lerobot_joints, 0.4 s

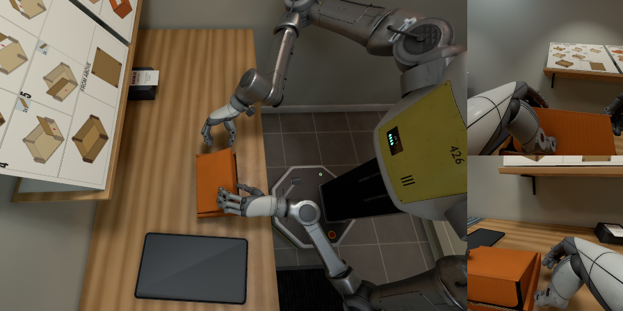R joints 46 64 -69 127 28 -51 108, 585 -142 118, -1 53 -85, 99 -12 -8, 52, tips 13 18 134, 23 85 135, 7 87 135, -11 89 131. L joints 11 25 -54 116 -53 -52 116, 553 25 131, 66 -55 -51, -74 -39 -55, 59, tips 13 -14 134, 25 -89 136, 6 -90 135, -11 -98 131. Torso joints 787. Base. Camera 570 161 814, -4 -34 -94, -100 4 3
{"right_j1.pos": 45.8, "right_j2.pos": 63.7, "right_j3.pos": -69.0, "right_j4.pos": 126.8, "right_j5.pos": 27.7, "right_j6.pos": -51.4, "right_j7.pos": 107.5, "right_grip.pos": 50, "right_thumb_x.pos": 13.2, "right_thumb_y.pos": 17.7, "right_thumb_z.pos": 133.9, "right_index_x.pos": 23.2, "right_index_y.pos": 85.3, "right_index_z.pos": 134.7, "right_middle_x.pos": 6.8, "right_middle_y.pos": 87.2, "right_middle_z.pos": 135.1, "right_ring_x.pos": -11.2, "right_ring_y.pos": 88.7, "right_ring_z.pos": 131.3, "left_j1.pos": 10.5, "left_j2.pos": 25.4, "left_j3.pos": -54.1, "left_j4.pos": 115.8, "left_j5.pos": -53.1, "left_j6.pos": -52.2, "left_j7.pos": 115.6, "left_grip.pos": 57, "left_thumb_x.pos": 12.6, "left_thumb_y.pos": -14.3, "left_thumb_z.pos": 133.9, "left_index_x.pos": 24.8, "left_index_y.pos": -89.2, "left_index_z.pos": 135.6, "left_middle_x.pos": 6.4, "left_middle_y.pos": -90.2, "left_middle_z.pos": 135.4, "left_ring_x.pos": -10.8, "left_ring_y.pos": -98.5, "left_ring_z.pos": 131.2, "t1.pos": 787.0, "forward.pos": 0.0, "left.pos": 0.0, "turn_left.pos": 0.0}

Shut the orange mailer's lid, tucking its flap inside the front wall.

{"right_j1.pos": 45.9, "right_j2.pos": 66.1, "right_j3.pos": -68.6, "right_j4.pos": 127.1, "right_j5.pos": 29.4, "right_j6.pos": -49.6, "right_j7.pos": 106.4, "right_grip.pos": 55, "right_thumb_x.pos": 12.2, "right_thumb_y.pos": 14.1, "right_thumb_z.pos": 133.9, "right_index_x.pos": 24.9, "right_index_y.pos": 87.1, "right_index_z.pos": 135.7, "right_middle_x.pos": 6.8, "right_middle_y.pos": 88.2, "right_middle_z.pos": 135.1, "right_ring_x.pos": -11.2, "right_ring_y.pos": 88.8, "right_ring_z.pos": 131.3, "left_j1.pos": 16.8, "left_j2.pos": 23.7, "left_j3.pos": -52.1, "left_j4.pos": 126.4, "left_j5.pos": -20.6, "left_j6.pos": -72.1, "left_j7.pos": 104.2, "left_grip.pos": 56, "left_thumb_x.pos": 13.1, "left_thumb_y.pos": -14.8, "left_thumb_z.pos": 133.9, "left_index_x.pos": 24.8, "left_index_y.pos": -89.2, "left_index_z.pos": 135.6, "left_middle_x.pos": 6.3, "left_middle_y.pos": -88.0, "left_middle_z.pos": 135.4, "left_ring_x.pos": -10.8, "left_ring_y.pos": -97.5, "left_ring_z.pos": 131.2, "t1.pos": 787.4, "forward.pos": -0.2, "left.pos": 0.1, "turn_left.pos": 0.0}
